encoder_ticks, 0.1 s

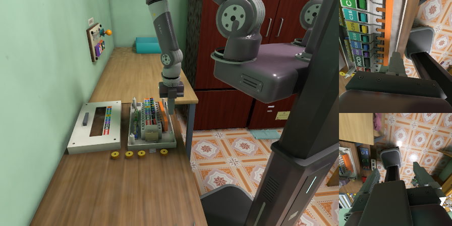R joints -8 11 5 117 0 47 8, 388 -144 370, 0 0 -100, 0 -100 0, 94. L joints 27 49 24 127 0 -20 133, 256 289 81, -1 0 -100, -35 -94 1, 0. Torso joints 829. Base. Camera -372 630 502, 75 -40 -52, -46 -89 2
1960,2171,2106,3375,2048,2588,2136,94,2355,2604,2320,3498,2049,1824,3556,0,829,0,0,2048

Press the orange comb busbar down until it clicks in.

1960,2171,2106,3375,2048,2588,2136,94,2357,2612,2322,3490,2050,1821,3554,0,829,0,0,2048
